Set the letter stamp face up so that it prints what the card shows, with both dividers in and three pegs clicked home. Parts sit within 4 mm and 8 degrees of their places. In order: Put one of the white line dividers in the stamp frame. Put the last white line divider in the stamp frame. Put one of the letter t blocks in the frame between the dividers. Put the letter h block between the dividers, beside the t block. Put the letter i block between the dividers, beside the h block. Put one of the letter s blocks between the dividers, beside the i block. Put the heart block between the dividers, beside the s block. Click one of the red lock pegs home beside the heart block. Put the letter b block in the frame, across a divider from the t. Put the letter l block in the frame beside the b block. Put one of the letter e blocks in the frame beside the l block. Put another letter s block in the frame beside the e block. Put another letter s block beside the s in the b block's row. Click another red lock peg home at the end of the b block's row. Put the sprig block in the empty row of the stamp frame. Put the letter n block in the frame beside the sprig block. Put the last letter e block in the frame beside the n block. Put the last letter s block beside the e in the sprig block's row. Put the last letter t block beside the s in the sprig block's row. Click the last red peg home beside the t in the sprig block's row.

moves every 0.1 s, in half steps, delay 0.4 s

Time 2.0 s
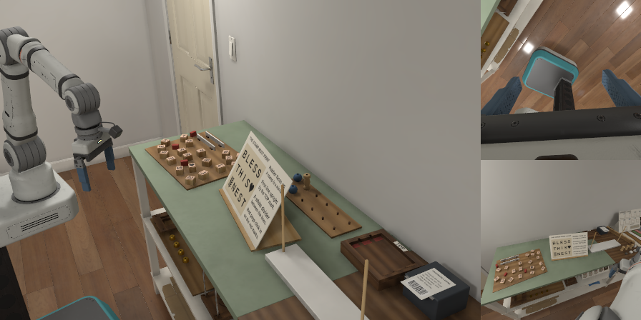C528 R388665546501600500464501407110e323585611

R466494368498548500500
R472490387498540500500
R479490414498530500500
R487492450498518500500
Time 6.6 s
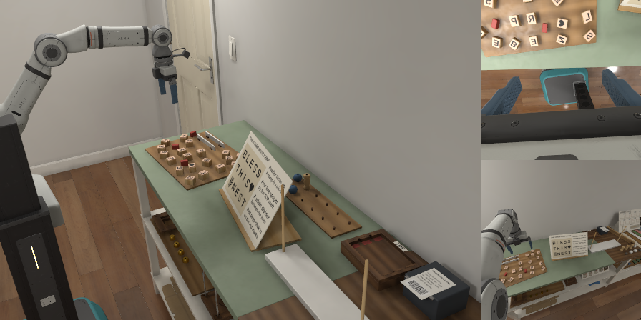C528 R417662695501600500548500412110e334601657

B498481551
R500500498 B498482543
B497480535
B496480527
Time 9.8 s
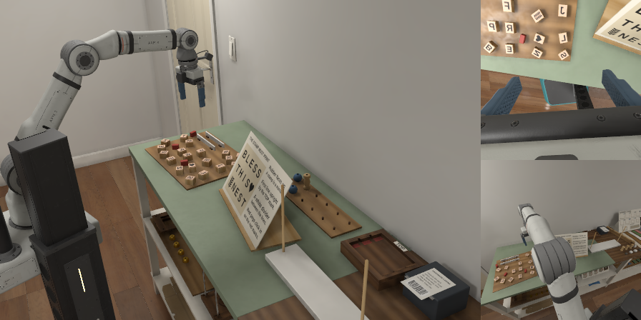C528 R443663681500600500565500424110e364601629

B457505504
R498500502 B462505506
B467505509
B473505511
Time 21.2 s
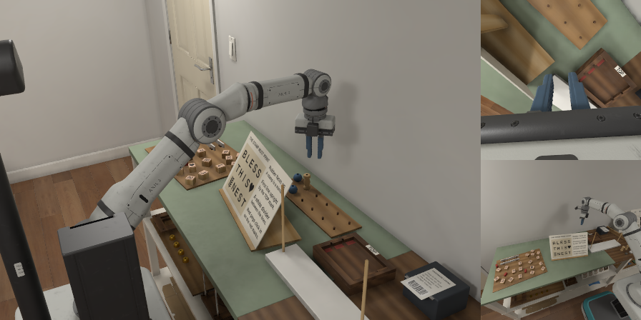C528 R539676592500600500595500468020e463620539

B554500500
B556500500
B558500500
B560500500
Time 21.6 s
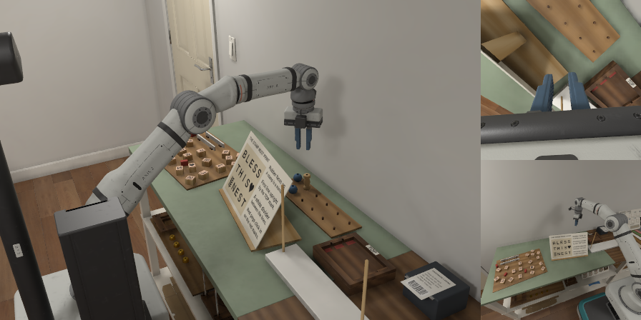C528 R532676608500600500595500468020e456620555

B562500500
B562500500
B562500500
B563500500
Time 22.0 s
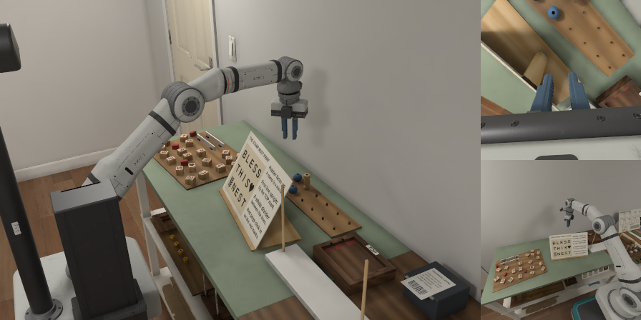C528 R523676629500600500595500468020e447620576

B563500500
B562500500
B560500500
B559500500
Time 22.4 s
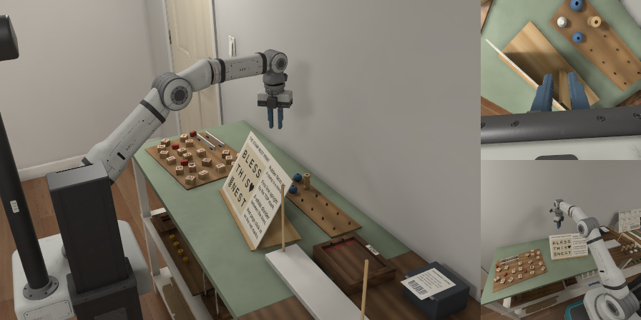C528 R513676652500600500595500468020e436620599

B557500500
B555500500
B552500500
B549500500
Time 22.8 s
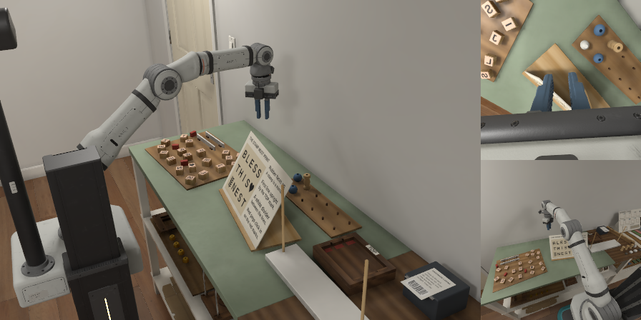C528 R503676675500600500595500468020e426620621

B546500500
B542500500
B538500500
B534500501
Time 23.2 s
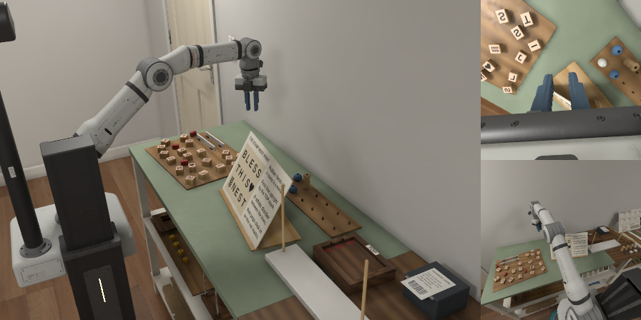C528 R493676695500600500595500468020e417620642

B530500501
B525500501
B521500501
B516500501
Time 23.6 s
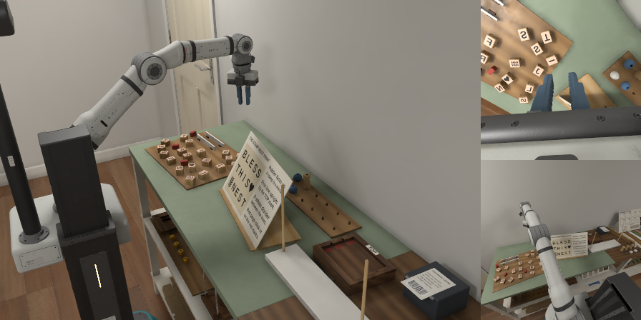C528 R486676711500600500595500468020e410620658

B511500501
hold
hold
hold
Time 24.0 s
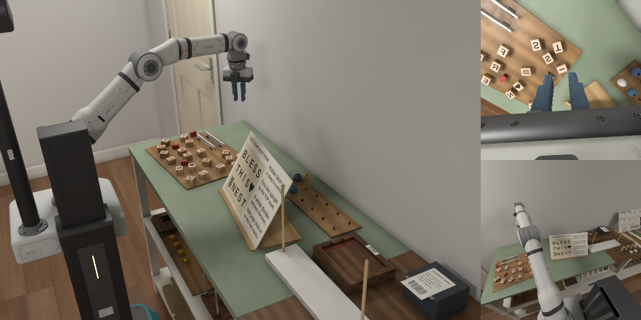C528 R482676720500600500595500468020e405620667

hold
R498504502500498500500 B500500500
R492520514500490500500
R481540532500480500500
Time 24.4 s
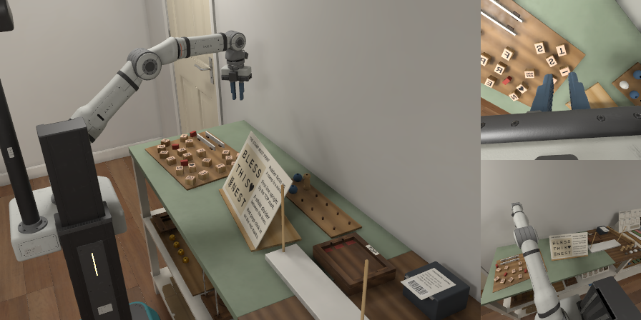C528 R481676723500600500595500468020e404620670

R469570554500468500500
R461590568500458500500
R459600575500452500500
R457600577500450500500
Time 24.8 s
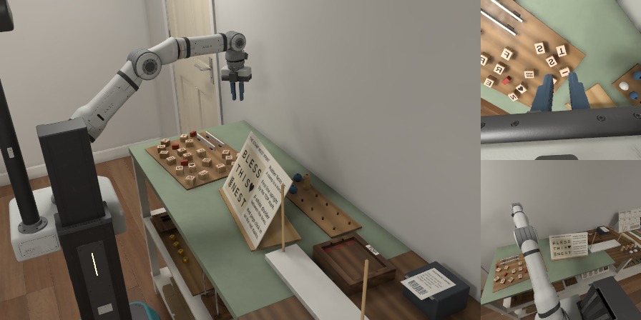C528 R480678724500600500596500470020e404620670

R457600577500450500500
R457600575500452500500
R457594575500452500500
R458586573500454500500
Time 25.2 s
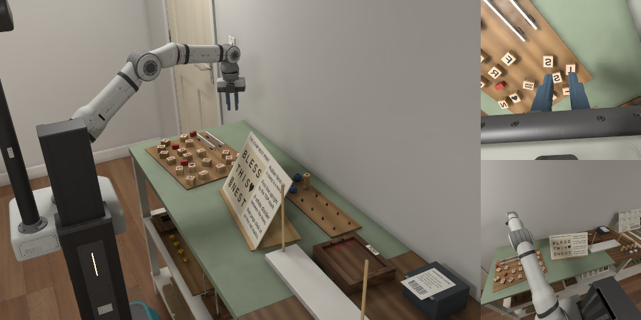C528 R473694736500600500600500497020e402624677

R466576559500462500500
R477566543502472500500
R489550520502486500500
R495534507
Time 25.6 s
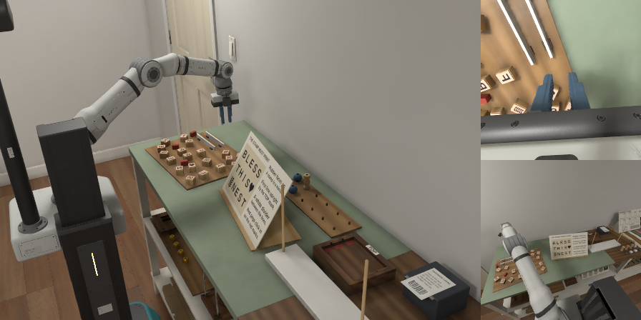C528 R465714751500600500595500531020e401634687

R500518500
R500506500
hold
hold
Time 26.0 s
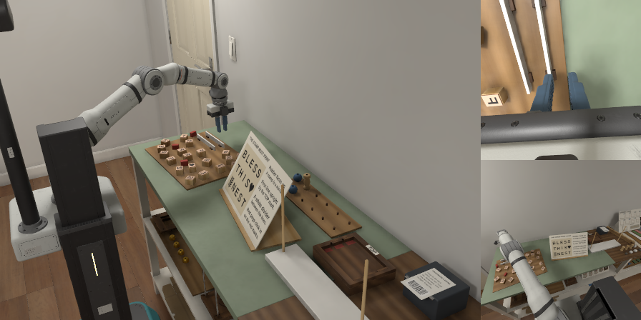C528 R459728761500600500587500550020e400643694

R496474501500518500540
R491452504500538500540
R485446507500562500540
R479460506500578500540
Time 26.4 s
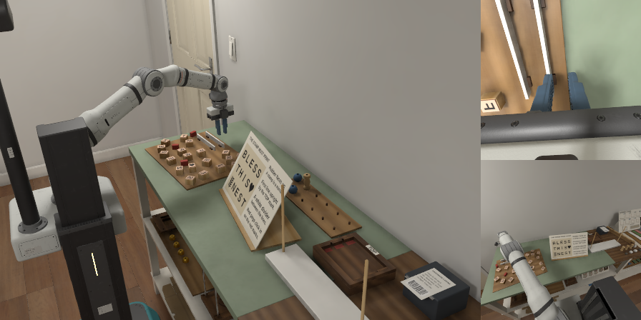C528 R459730761500600500587500550020e400644694

R479460508500588500540
R477446508500590500540
R477440508500590500540
R477438508500590500540
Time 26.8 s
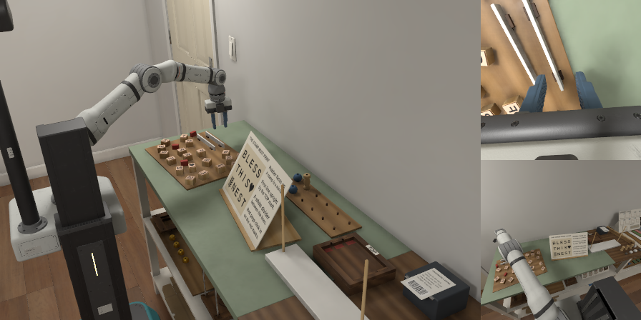C528 R457722762500600500598500521044e399640694

R477440508500590500535
R477440508502588500500
R481454507500572500500
R487466504500550500500
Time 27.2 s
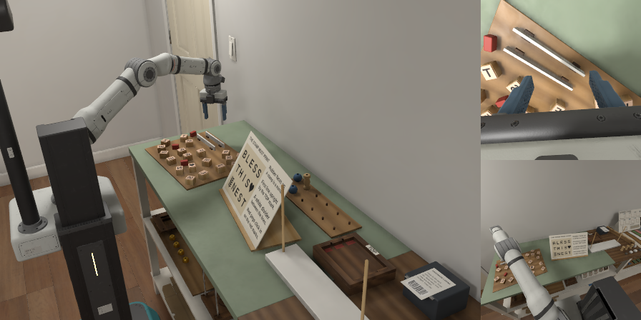C528 R453712763500600500591500460080e395635693

R494484503500526500500
hold
R500500500500502500500
R500500500
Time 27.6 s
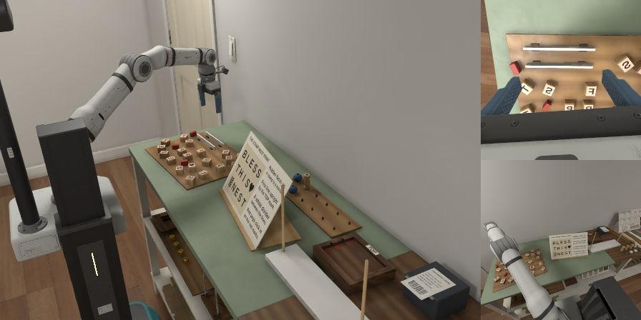C528 R448701765500600500557500418110e392629692

hold
R499504496500490500460
R499516492500472500460
R496532489500450500460
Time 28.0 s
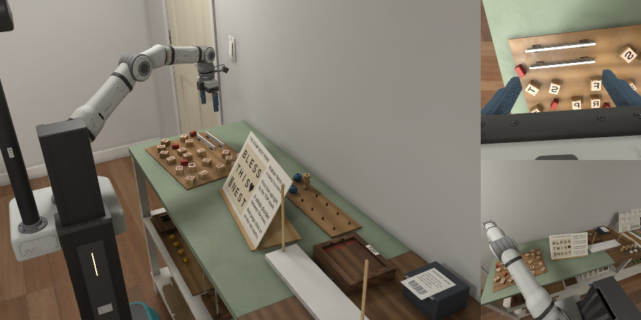C528 R448700765500600500550500413110e391629692

R493546483500428500460
R493556481498414500460
R492558479498410500460
R492558479500410500460
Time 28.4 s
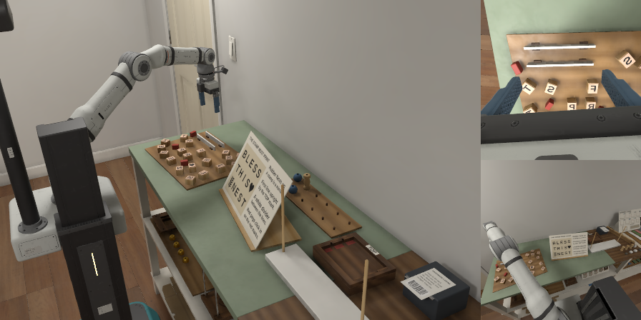C528 R448701765500600500557500418109e391628692

R492558479500408500460
R492556479500408500460
R490558479498408500465
R493550481498420500500
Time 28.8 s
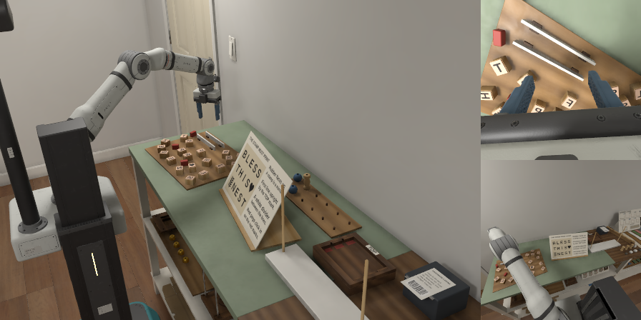C528 R446713761500600500594500467068e391627691

R493538485500438500500
R497526492500462500500
R499516496500482500500
R500510500
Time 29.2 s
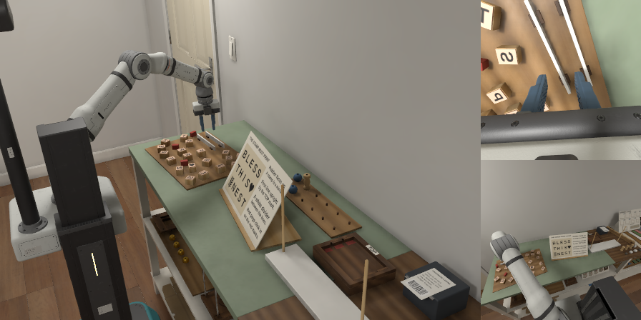C528 R445723757500600500597500523037e391627691

hold
hold
hold
R500514498
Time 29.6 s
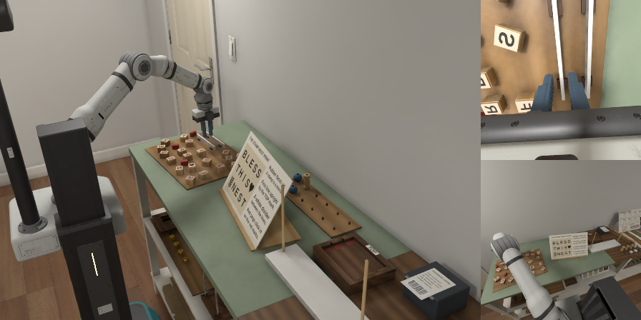C528 R444730755500600500586500552020e392628691

R502528498
R502538498
R502536498
R500532498
R500526498
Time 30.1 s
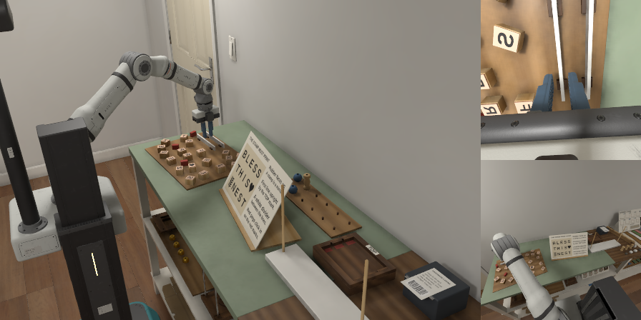C528 R444731755500600500586500552020e392628691

R500514502
hold
R500500500
hold
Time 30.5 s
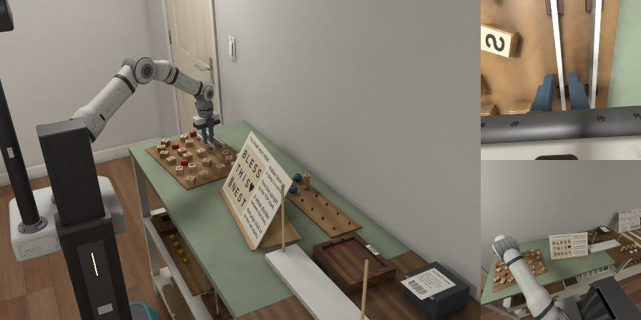C528 R444738754500600500586500551020e394632693

hold
R500498500500500500480
hold
hold
R500500500
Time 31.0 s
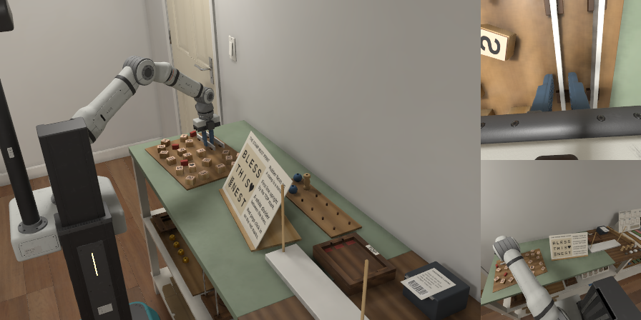C528 R444740754500600500586500551020e394633693

hold
hold
R500492500
R500478500
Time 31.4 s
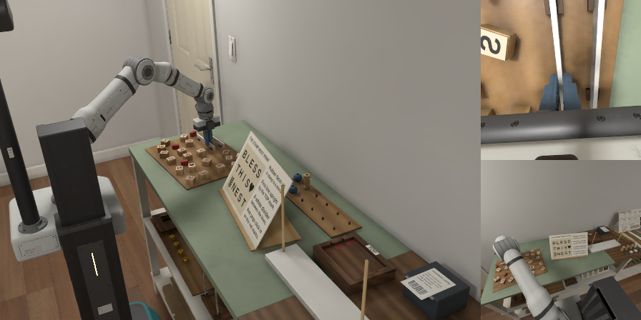C528 R444740754500600500586500551006e394633693

R500458500
R500442500
R508432490
R524428473500502500500
R544436449
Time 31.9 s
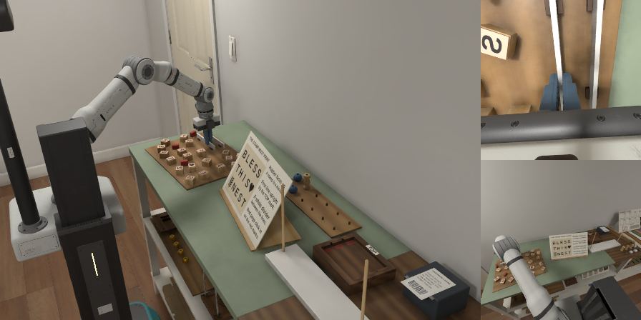C528 R444739754500600500586500551005e394632693

R565452429500504500500
R577458417
R580448413498504500500
R580434413
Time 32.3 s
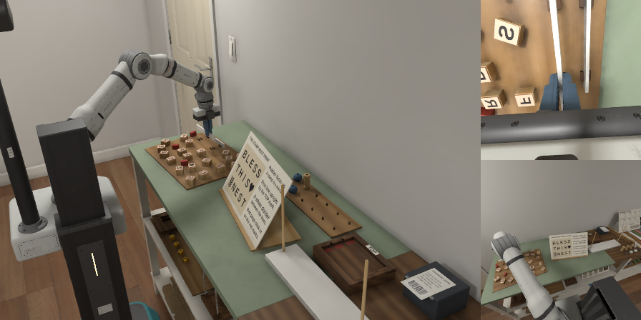C528 R446726752500600500586500551005e392625689

R580430413500504500500
R580434413500504500500
R580432413
R578432415498502500500
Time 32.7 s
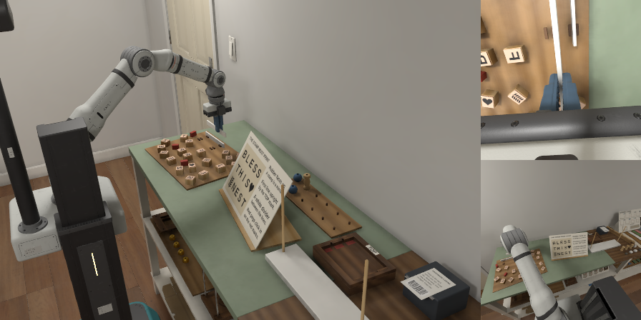C528 R460716737500600500587500549005e397620679

R580432414498504500500
R580434413
R580434413500504500500
R569440423
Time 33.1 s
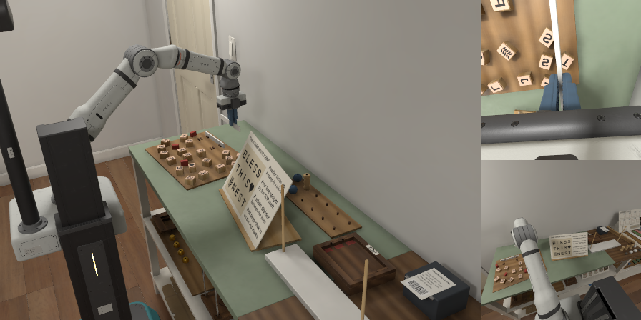C528 R474703721500600500588500547005e403617668

R554454441500504498500
R532472466
R514488485
hold
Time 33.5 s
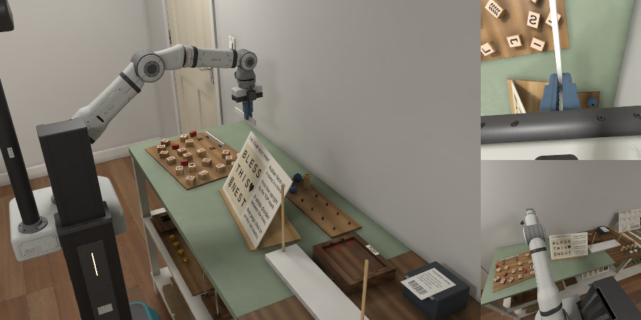C528 R492688702500600500589500545005e410620660

hold
hold
B498500500
B494500500
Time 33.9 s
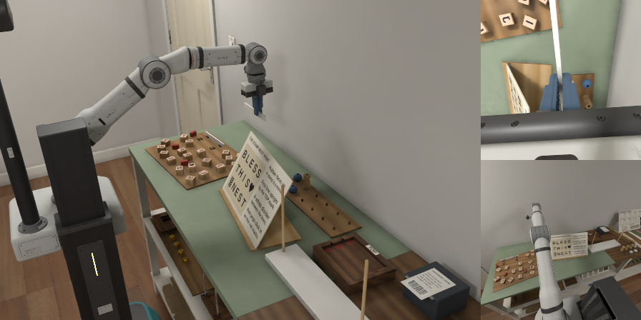C528 R500681693500600500590500544005e414624657

B488500500
B480500500
B473500500
B467500500
B462500500
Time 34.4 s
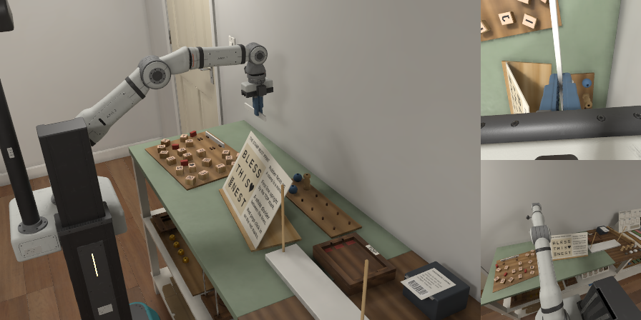C528 R500681692500600500590500544005e415624656

B456500500
B452500500
B448500500
B445500500
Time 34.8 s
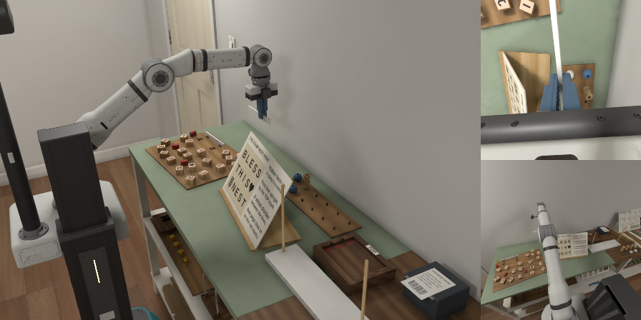C528 R505681683500600500590500544005e419624647

B444500499
B444500499
B444500499
B445500499
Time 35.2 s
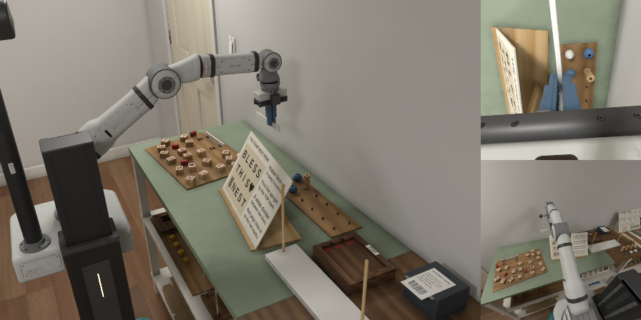C528 R511681668500600500590500544005e427624629

B447500499
B451500499
B455500499
B460500499
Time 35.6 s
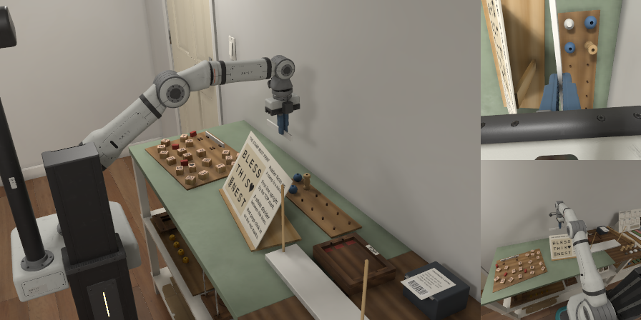C528 R522681645500600500590500544005e436624609

B465500499
B472500499
B479500499
B486500499
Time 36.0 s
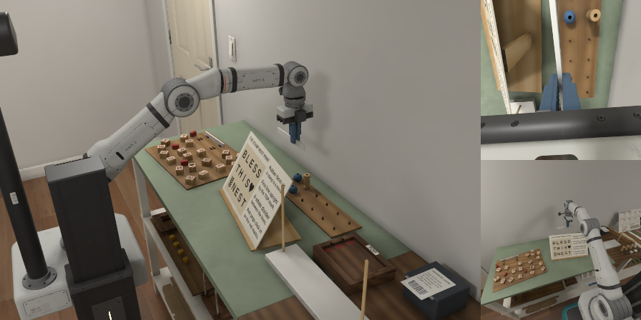C528 R530681627500600500590500544005e444624590

B492500499
hold
hold
hold
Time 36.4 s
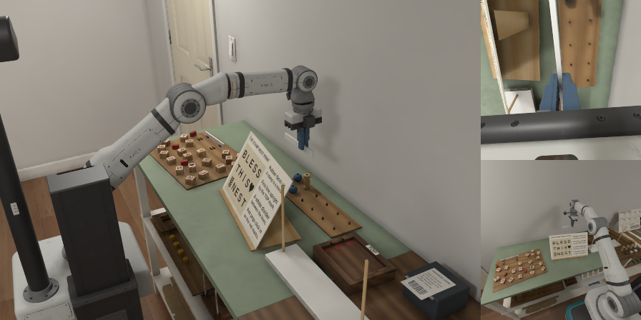C528 R535681616500600500590500544005e449624580

hold
R506512477 B500500500
R512526451
R520544417500502500500
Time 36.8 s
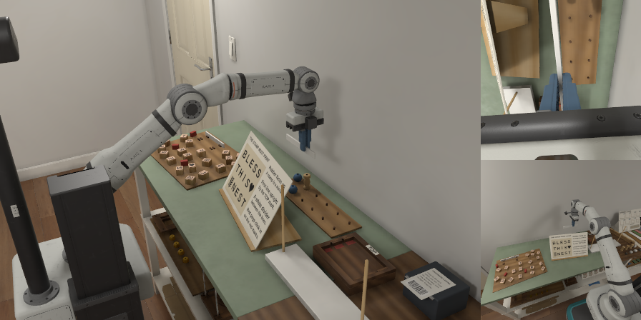C528 R536681614500600500590500544005e450624578

R526554398
R528564387500502500500
R530564385500502500500
R528564385
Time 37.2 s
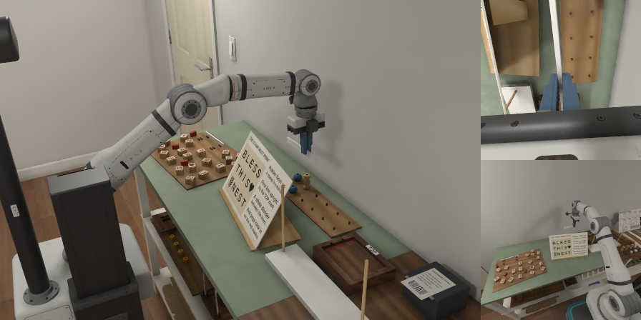C528 R536683611500600500590500544005e450623575

R528562385500502500500
R528562385500504500500
R528562385
R528562385
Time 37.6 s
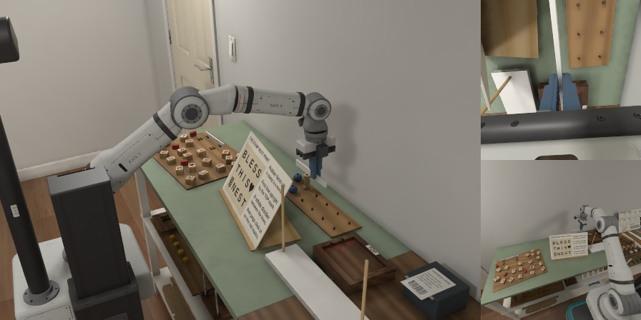C528 R542696588500600500591500542005e453622565

R528560385498502500500
R528554385
R529548391500502498500
R523544411500502498500
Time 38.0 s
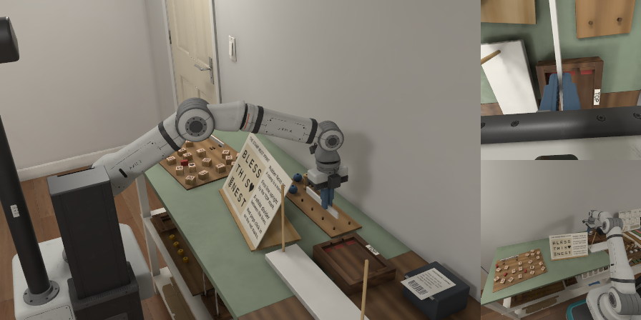C528 R547707568500600501591500541005e458627555

R515546436
R508542468
R504532489
R500516500
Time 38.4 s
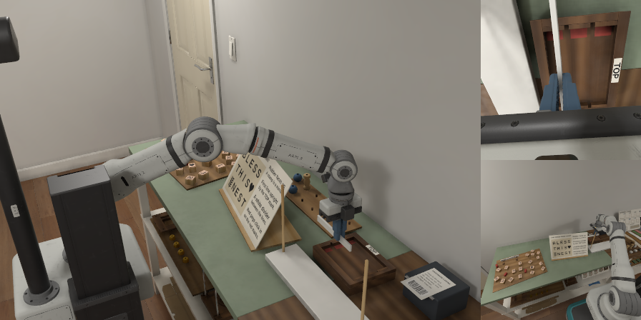C528 R554720542500600500592500540005e464637543

hold
hold
hold
R511494502
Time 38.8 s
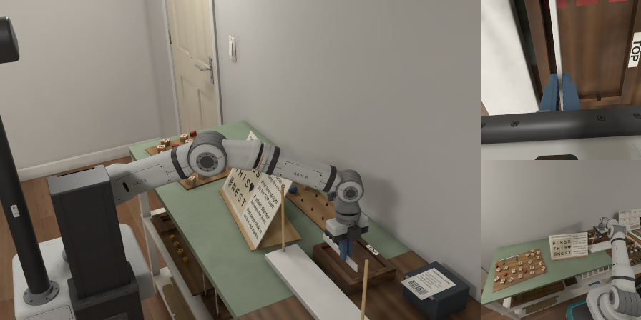C528 R556728533500600500592500539005e467644539

R521490502500498502500
R527498503
R525508504
R515510503
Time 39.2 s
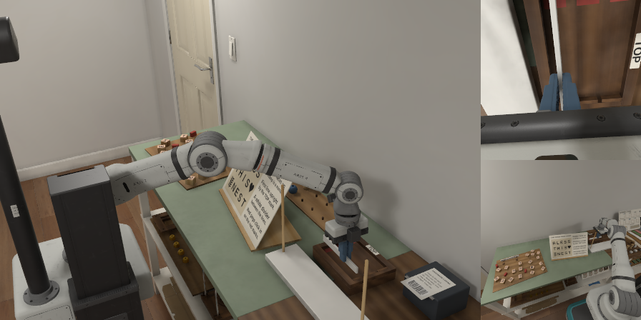C528 R556729533500600500592500539005e467644539

hold
hold
hold
R500504500
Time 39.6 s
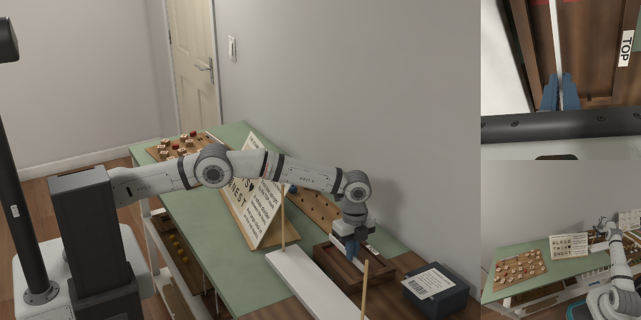C528 R561729534499600500592500540005e470653539

R500512500
R500516500
R500514500
R500508500
